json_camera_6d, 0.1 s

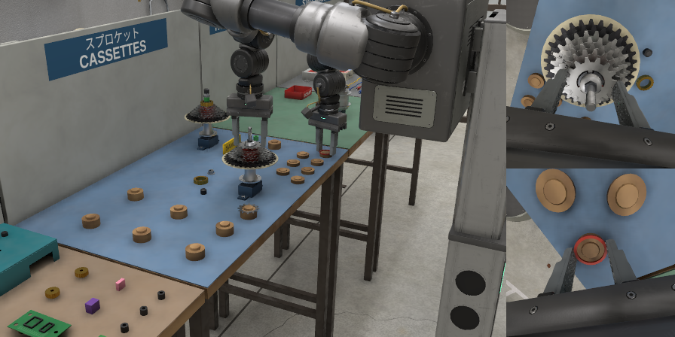R 227 -60 1792, 0 92 38, -75 -25 62, 40. L -8 -71 1493, 0 93 38, -98 -7 19, 60. Base. Camera 648, 0 -93 -38
{"right": {"position": [0.227, -0.060, 1.792], "rotation": [-0.667, 0.286, -0.688, -0.745, -0.251, 0.618], "gripper": 0.040}, "left": {"position": [-0.008, -0.071, 1.493], "rotation": [-0.201, 0.371, -0.907, -0.980, -0.075, 0.187], "gripper": 0.060}, "base": [0.000, 0.000, 0.000]}

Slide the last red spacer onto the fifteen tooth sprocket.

{"right": {"position": [0.227, -0.060, 1.792], "rotation": [-0.667, 0.286, -0.688, -0.745, -0.251, 0.618], "gripper": 0.001}, "left": {"position": [-0.008, -0.067, 1.494], "rotation": [-0.201, 0.371, -0.907, -0.980, -0.075, 0.187], "gripper": 0.050}, "base": [0.000, 0.000, 0.000]}
